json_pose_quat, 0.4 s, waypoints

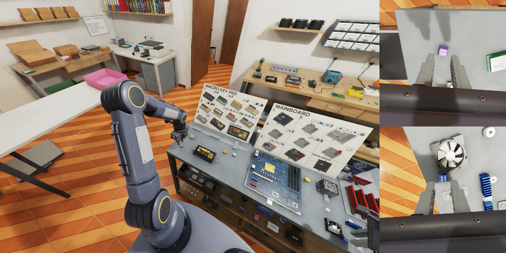R 387 -486 56, 1 0 -100, 97 -22 1, 24. L 438 339 51, 0 0 -100, 100 -9 0, 24. Base. Camera 43 41 695, 60 35 -72, 50 -86 0
{"right": {"position": [0.387, -0.486, 0.056], "rotation": [0.001, 0.782, 0.623, 0.003], "gripper": 0.024}, "left": {"position": [0.438, 0.339, 0.051], "rotation": [0.001, -0.738, -0.675, 0.000], "gripper": 0.024}, "base": [0.000, 0.000, 0.000]}

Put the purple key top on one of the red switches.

{"left": {"position": [0.438, 0.341, 0.011], "rotation": [-0.002, -0.780, -0.626, 0.001]}}
